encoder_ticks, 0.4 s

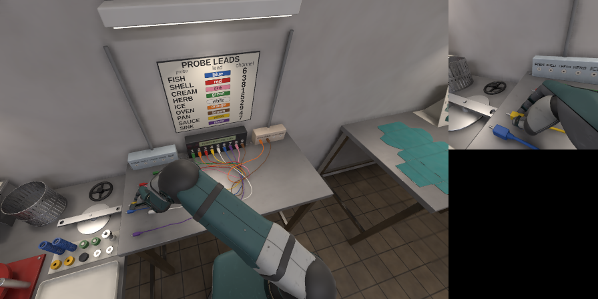R joints -57 63 94 -30 56, 399 590 863, -17 65 -74, 96 27 1, 0, tips 17 35 124, 16 56 126, 7 44 70. Torso joints 710. Base. Head 0 48. Camera 18 172 1661, 67 -1 -74, -1 -100 0
1399,2761,3114,1703,2683,0,17,35,124,16,56,126,7,44,70,710,0,0,2048,2042,2595

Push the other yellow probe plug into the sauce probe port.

1400,2752,3121,1709,2682,0,19,66,109,23,24,108,7,44,65,710,0,0,2048,2042,2594
